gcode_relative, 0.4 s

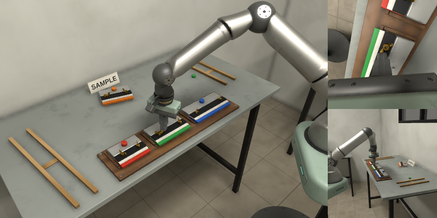R 618 16 62, 1 0 -100, 96 -27 1, 0. Camera 480 813 768, 13 -78 -61, -99 -17 0

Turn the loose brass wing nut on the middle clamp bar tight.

G91 G1 X4.8 Y33.4 Z0.0
